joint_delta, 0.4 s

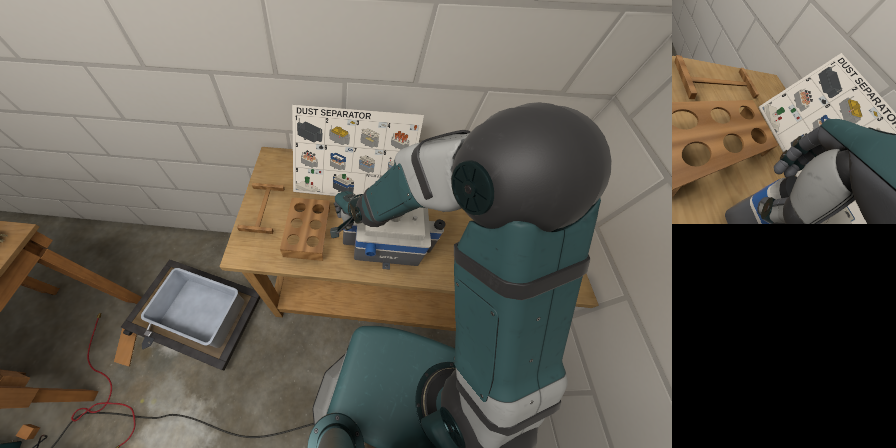R joints -41 25 130 -12 0, 412 325 156, 1 0 -100, 76 65 1, 33, tips 17 25 124, 21 70 125, 5 77 126. Torso joints 709. Base. Head 21 58. Camera 4 199 826, 49 18 -85, 35 -94 0

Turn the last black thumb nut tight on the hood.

R546507491503502497t498498500i500500500m499490498
